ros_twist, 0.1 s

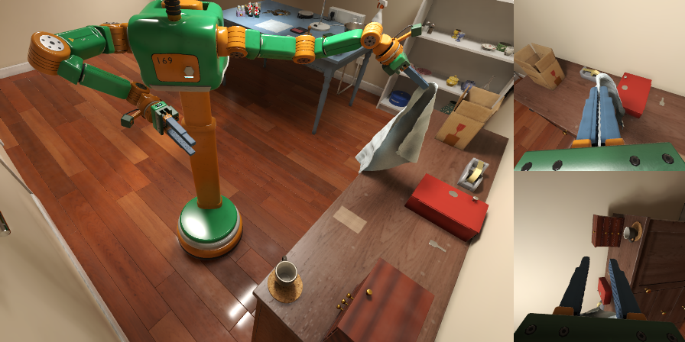R 390 66 1100, 67 70 -26, -19 -18 -97, 30. L 187 758 1186, 22 83 -51, 97 -26 0, 3. Camera 908 200 1554, -69 6 -72, 4 100 5

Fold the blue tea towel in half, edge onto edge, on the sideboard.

right_twist: {linear: {x: 0.000, y: 0.000, z: 0.000}, angular: {x: 0.00, y: 0.00, z: 0.00}}
right_gripper: {position: 0.030}
left_twist: {linear: {x: 0.000, y: 0.000, z: 0.000}, angular: {x: 0.00, y: 0.00, z: 0.00}}
left_gripper: {position: 0.003}
